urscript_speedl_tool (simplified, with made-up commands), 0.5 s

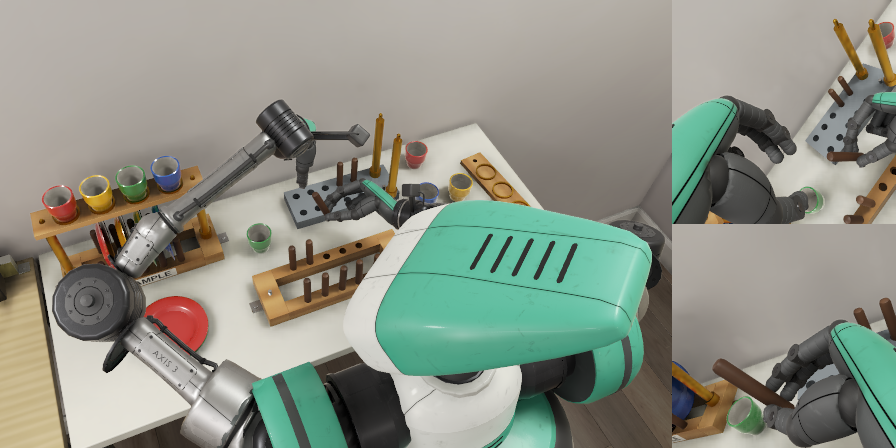R 6 976 775, -92 37 -14, -16 -1 99, 9, tips 15 32 125, 24 56 125, 6 56 125, -10 43 56, -22 42 51. L -41 811 729, 0 100 -1, -3 -1 -100, 34, tips 15 -22 124, 24 -71 125, 7 -71 126, -9 -40 66, -22 -39 59. Base. Camera 1946, 1 80 60, 100 -2 0

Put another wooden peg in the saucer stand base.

right: speedl(in_tool([-0.007, -0.037, -0.047, -0.21, 0.64, 0.05]), a=5)
right: rq_move(255)
right: set_thumb([0.000, 0.000, 0.000])
right: set_index([0.000, 0.000, 0.000])
right: set_middle([0.000, 0.000, 0.000])
right: set_ring([0.000, 0.000, 0.000])
right: set_little([0.000, 0.000, 0.000])
left: speedl(in_tool([0.114, -0.051, 0.111, -0.01, -0.01, -0.05]), a=5)
left: rq_move(166)
left: set_thumb([0.000, 0.000, 0.000])
left: set_index([0.000, 0.000, 0.000])
left: set_middle([0.000, 0.000, 0.000])
left: set_ring([0.000, 0.000, 0.000])
left: set_little([0.000, 0.000, 0.000])
set_base([0.000, 0.000, 0.000])
